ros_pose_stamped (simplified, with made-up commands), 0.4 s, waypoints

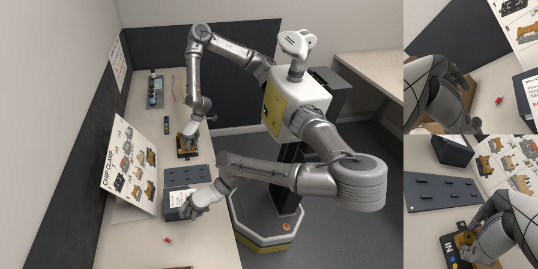R 523 -7 56, 0 -1 -100, 75 66 0, 16, tips 15 28 134, 17 74 135, 7 47 80, -11 43 71. L 565 419 143, 32 11 -94, -89 -32 -34, 34, tips 14 -16 125, 16 -86 127, 7 -47 80, -11 -43 71. Base. Camera 571 818 891, -9 -73 -67, -99 14 -2
right_pose: {position: {x: 0.5227, y: -0.0071, z: 0.0564}, orientation: {x: 0.414, y: 0.910, z: -0.003, w: 0.001}}
right_gripper: {position: 0.0158}
right_thumb: {thumb_x: 0.0149, thumb_y: 0.0281, thumb_z: 0.1337}
right_index: {index_x: 0.0165, index_y: 0.0735, index_z: 0.1355}
right_middle: {middle_x: 0.0072, middle_y: 0.0467, middle_z: 0.0803}
right_ring: {ring_x: -0.0107, ring_y: 0.0431, ring_z: 0.0709}
left_pose: {position: {x: 0.5649, y: 0.4194, z: 0.1426}, orientation: {x: -0.807, y: 0.565, z: -0.098, w: 0.139}}
left_gripper: {position: 0.0340}
left_thumb: {thumb_x: 0.0137, thumb_y: -0.0162, thumb_z: 0.1254}
left_index: {index_x: 0.0161, index_y: -0.0856, index_z: 0.1265}
left_middle: {middle_x: 0.0066, middle_y: -0.0472, middle_z: 0.0800}
left_ring: {ring_x: -0.0106, ring_y: -0.0432, ring_z: 0.0708}
base: {forward: 0.0000, left: 0.0000, turn_left: 0.000}

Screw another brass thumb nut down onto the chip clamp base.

right_pose: {position: {x: 0.5222, y: -0.0061, z: 0.0565}, orientation: {x: 0.463, y: 0.886, z: 0.001, w: 0.002}}
right_gripper: {position: 0.0000}
right_thumb: {thumb_x: 0.0162, thumb_y: 0.0351, thumb_z: 0.1345}
right_index: {index_x: 0.0166, index_y: 0.0651, index_z: 0.1356}
right_middle: {middle_x: 0.0071, middle_y: 0.0468, middle_z: 0.0805}
left_pose: {position: {x: 0.5649, y: 0.4196, z: 0.1426}, orientation: {x: -0.807, y: 0.565, z: -0.098, w: 0.140}}
left_gripper: {position: 0.0341}
left_thumb: {thumb_x: 0.0134, thumb_y: -0.0155, thumb_z: 0.1255}
left_index: {index_x: 0.0163, index_y: -0.0853, index_z: 0.1260}
left_middle: {middle_x: 0.0066, middle_y: -0.0472, middle_z: 0.0801}
left_ring: {ring_x: -0.0106, ring_y: -0.0432, ring_z: 0.0704}
base: {forward: 0.0001, left: 0.0001, turn_left: 0.000}
